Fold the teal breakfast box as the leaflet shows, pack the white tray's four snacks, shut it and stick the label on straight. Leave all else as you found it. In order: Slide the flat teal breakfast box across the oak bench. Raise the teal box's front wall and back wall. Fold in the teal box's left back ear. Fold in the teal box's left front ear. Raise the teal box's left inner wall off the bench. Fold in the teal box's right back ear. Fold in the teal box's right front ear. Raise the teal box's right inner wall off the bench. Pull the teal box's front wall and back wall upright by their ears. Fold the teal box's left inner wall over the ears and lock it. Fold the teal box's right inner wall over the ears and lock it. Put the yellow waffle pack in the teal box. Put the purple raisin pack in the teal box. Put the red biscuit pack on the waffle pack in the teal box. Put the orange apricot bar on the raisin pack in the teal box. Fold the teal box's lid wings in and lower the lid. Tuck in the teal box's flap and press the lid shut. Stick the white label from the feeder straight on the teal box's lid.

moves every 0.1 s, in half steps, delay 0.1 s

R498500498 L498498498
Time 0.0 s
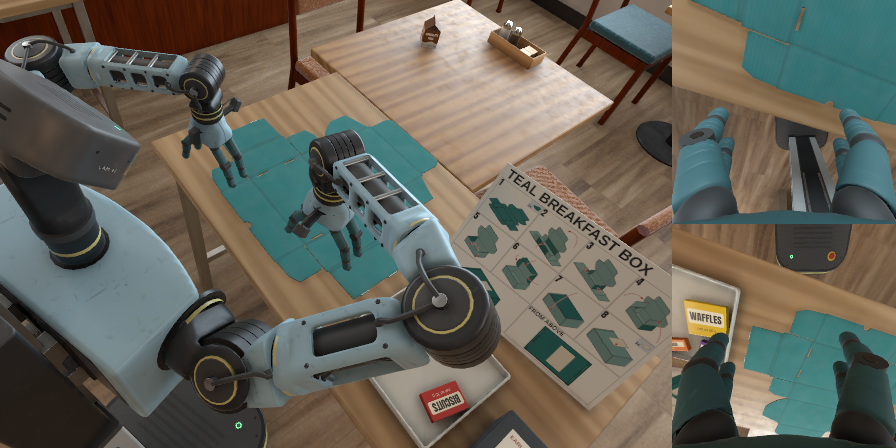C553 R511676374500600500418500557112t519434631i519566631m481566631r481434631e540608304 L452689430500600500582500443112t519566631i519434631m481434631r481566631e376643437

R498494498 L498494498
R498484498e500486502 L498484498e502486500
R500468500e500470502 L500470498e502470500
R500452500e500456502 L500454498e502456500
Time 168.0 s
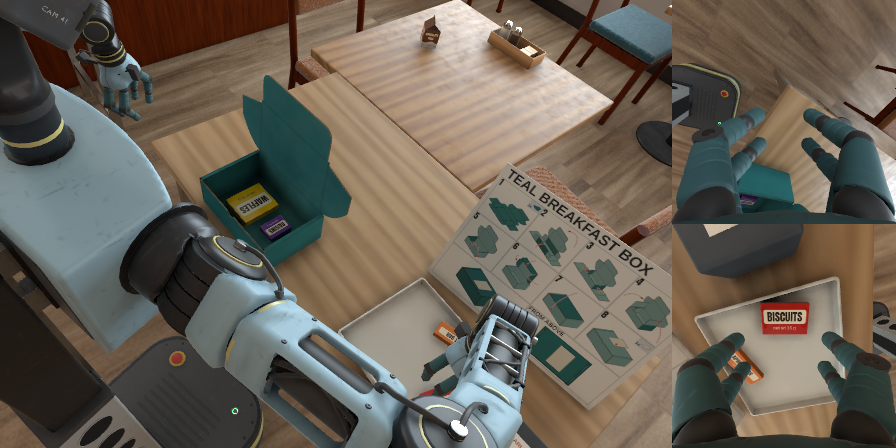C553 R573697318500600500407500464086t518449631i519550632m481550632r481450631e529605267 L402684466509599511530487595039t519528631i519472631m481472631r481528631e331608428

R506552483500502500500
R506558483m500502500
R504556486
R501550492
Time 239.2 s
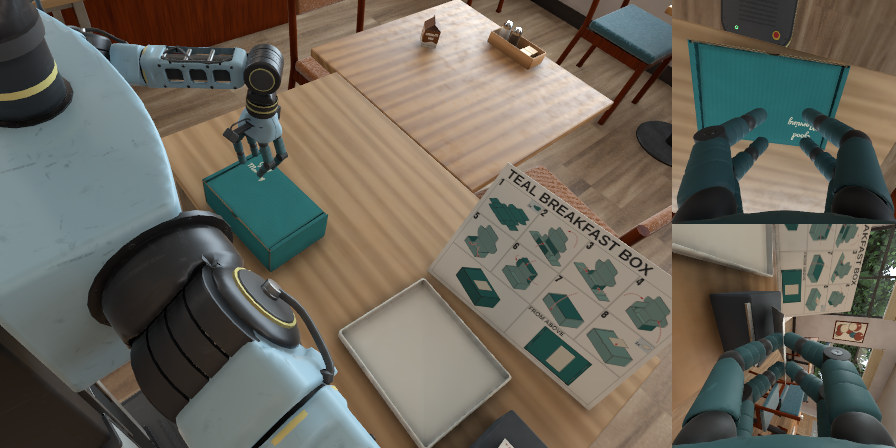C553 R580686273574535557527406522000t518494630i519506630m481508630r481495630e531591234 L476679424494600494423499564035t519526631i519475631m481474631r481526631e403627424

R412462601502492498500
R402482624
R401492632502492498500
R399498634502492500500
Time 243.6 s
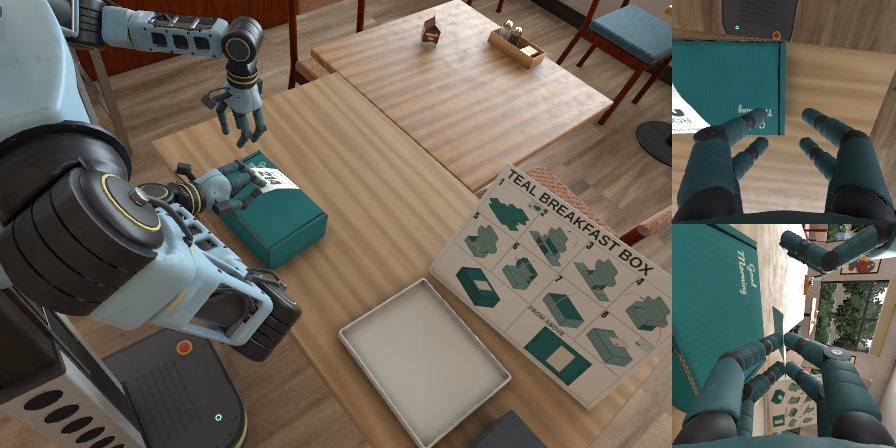C553 R476678409569534564525406523000t518494630i519506630m481507630r481495630e486640318 L464680446493600494432500574035t519526631i519475631m481474631r481526631e392627454

hold
hold
hold
hold
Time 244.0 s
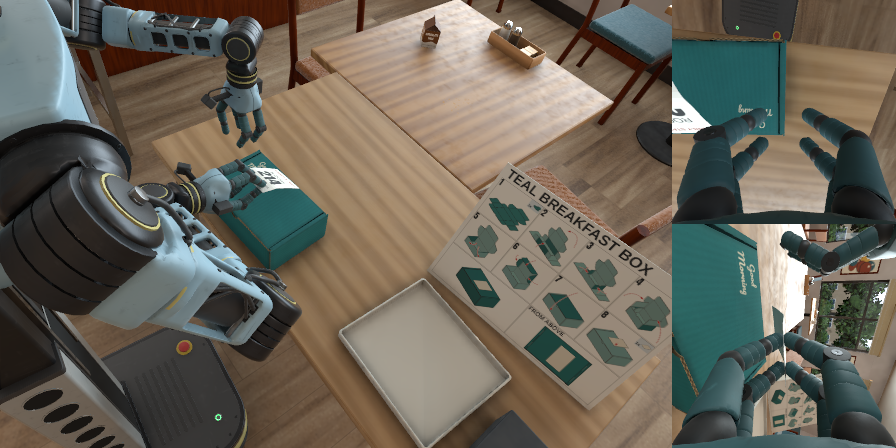C553 R476678408569534564525406523000t518494630i519506630m481507630r481495630e486640318 L465679445493600494432500574035t519526631i519475631m481474631r481526631e392627454

R500506498
R504514499
R506530497
R508540497500502500500 L501498496
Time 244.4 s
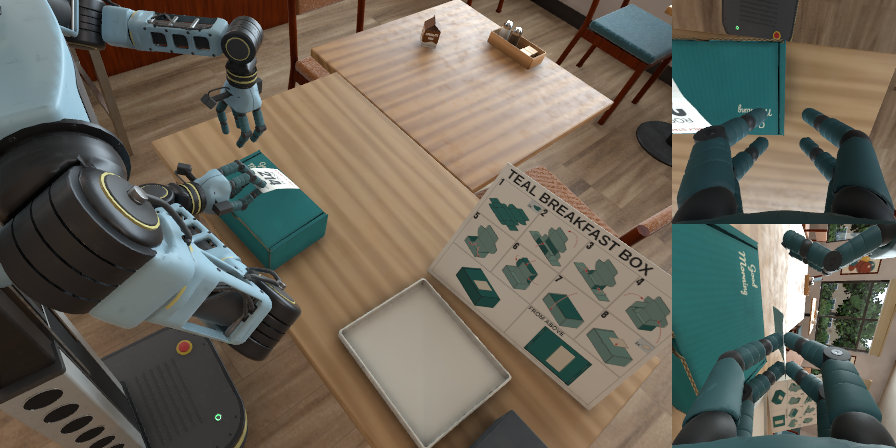C553 R476679408569534564525406523000t518494630i519506630m481507630r481495630e486640317 L465679445493600494432500574035t519526631i519475631m481474631r481526631e392627454

R505546497500502502500 L508500489500500502500
R501542496 L517504478497500504500
R495536493495500507500 L536510458493500507500
R491530491490500511500 L555516439490500511500
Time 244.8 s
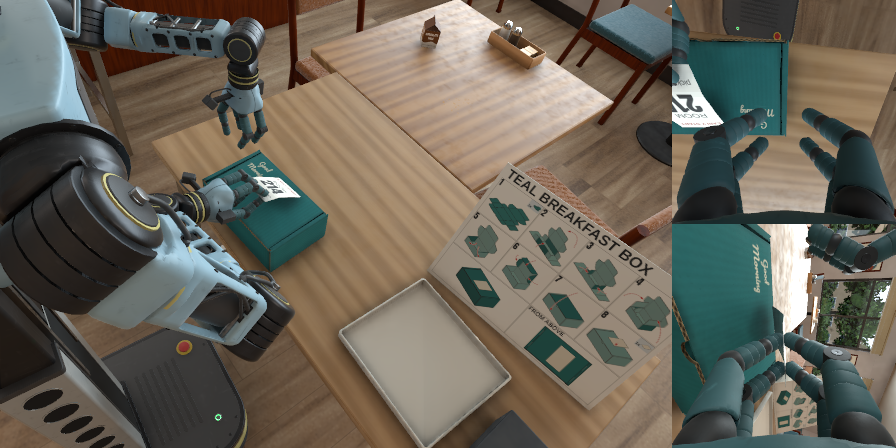C553 R477686408570534563525406523000t518494630i519506630m481507630r481495630e484641318 L466680444492599493432500574035t519526631i519475631m481474631r481526631e394628454

R493526489483500520500 L569520425488500513500
R495522491476500525500 L574522417488502513500
R497514494474500529500 L574522415486502514500
R496506497474500529500e502502488 L572522417486502512500
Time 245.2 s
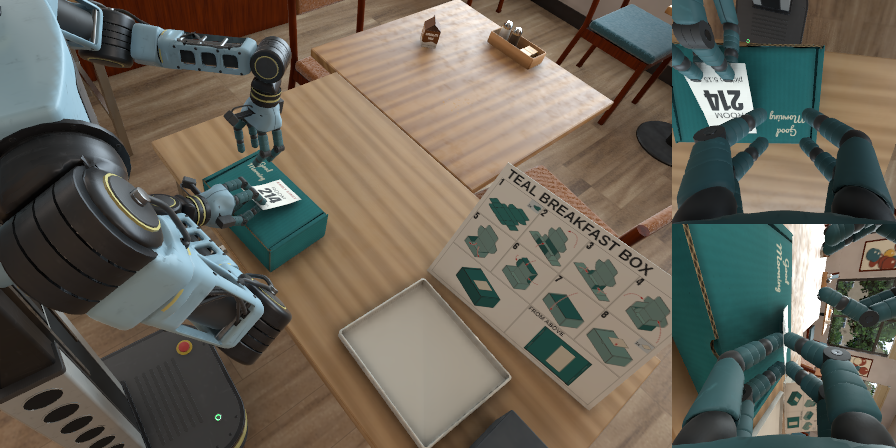C553 R476691407566546559534411531000t518494630i519506630m481507630r481495630e483642317 L476683433485598487432500574036t519526631i519475631m481474631r481526631e408631447

R496502497481500524500 L562530430488500511500
R498500498485498518500e492506487 L546538446493500507500
L527546467495500503500
L510546485
